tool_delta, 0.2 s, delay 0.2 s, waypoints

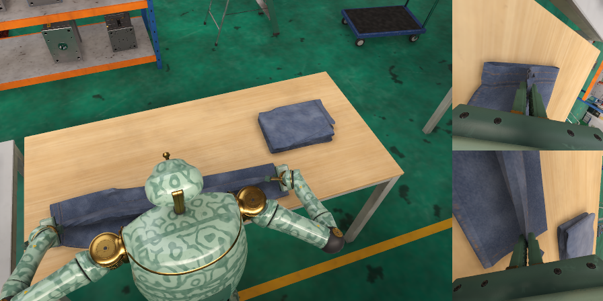R 259 1370 920, -19 79 58, -25 -61 75, 5. L -671 1382 661, -22 79 57, -25 -61 75, 7. Base. Camera 1437, 2 79 62, 100 -2 0

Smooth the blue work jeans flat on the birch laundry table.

R499479507495499499502 L501489505496500500499 B499500500
